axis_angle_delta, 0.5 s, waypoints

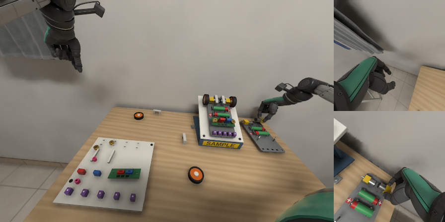R 438 -684 907, -15 19 -97, 92 -33 -20, 9, tips 15 29 124, 15 61 125, 7 45 63, -10 42 56, -22 42 51. L 699 114 1123, 0 0 -100, -89 -47 0, 12, tips 15 -28 124, 15 -66 125, 6 -44 74, -10 -40 66, -21 -39 59. Base. Head -20 26. Camera 165 -32 1265, 75 -31 -58, -34 -94 6

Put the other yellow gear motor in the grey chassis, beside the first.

right position: 0.0 -0.1 -1.4; rotation: 0.56 -0.18 -0.81 2.3; gripper: 0.0; thumb: 0.2 1.7 -0.5; index: 0.2 -1.6 -0.6; middle: 0.0 0.0 0.0; ring: 0.0 0.0 0.0; little: 0.1 -0.1 0.0
left position: 0.0 0.0 0.0; gripper: 1.2; thumb: 0.0 0.0 0.0; index: 0.1 0.0 0.0; middle: 0.0 0.0 0.0; ring: 0.0 0.0 0.0; little: 0.1 0.0 0.0
base: 0.0 0.0 0.0
